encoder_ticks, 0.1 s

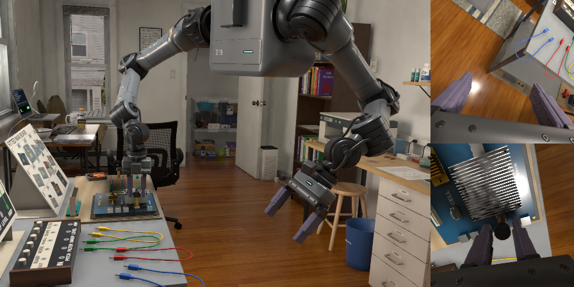R joints 37 63 -87 114 -53 -37 67, 257 -296 85, 1 0 -100, -87 50 0, 33. L joints -54 3 38 129 -62 -23 -137, 192 331 171, 53 -28 -80, -8 -96 28, 94. Torso joints 612. Camera 858 932 517, -60 -78 -18, -80 60 3
2470,2762,1057,3340,1446,1622,2811,33,1439,2087,2484,3512,1344,1790,486,94,612

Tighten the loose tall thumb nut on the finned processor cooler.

2492,2764,1028,3341,1456,1629,2507,33,1439,2088,2484,3512,1344,1789,486,94,612
